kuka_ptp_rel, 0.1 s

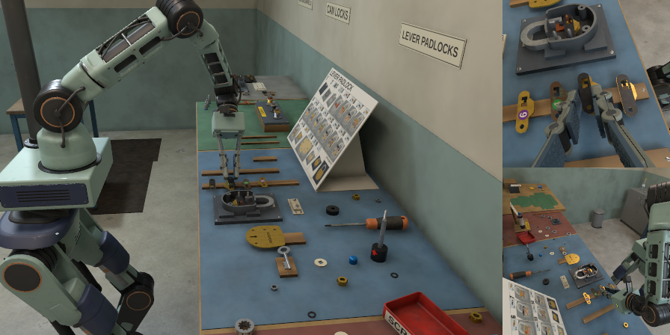R joints -9 51 34 100 -58 85 -21, 444 89 40, -1 -71 -71, -100 -6 7, 17. Torso joints 362. Base. Camera 362 -1042 590, 11 90 -43, 99 -12 1

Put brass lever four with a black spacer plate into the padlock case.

PTP_REL {A1 -0.06, A2 0.24, A3 -0.13, A4 0.00, A5 -0.13, A6 -0.17, A7 0.15}
GRIP(13.5)
